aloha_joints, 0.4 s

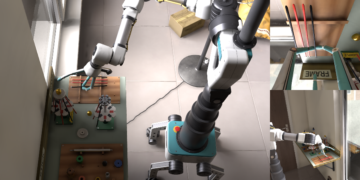R joints 84 31 -113 103 52 -61 23, 646 -72 28, 36 3 -93, 40 90 18, 81, tips 0 -6 199, 8 4 200, -108 63 186. Torso joints 364. Base. Camera 421 857 1493, -3 -53 -84, -100 -5 6
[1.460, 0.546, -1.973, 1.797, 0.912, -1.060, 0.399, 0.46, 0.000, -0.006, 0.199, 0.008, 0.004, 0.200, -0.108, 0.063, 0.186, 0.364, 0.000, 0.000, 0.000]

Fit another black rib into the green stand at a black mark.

[1.587, 0.583, -1.938, 1.921, 1.028, -1.138, 0.363, 0.37, 0.000, -0.002, 0.198, 0.003, -0.003, 0.197, -0.108, 0.063, 0.186, 0.362, 0.000, 0.000, 0.000]
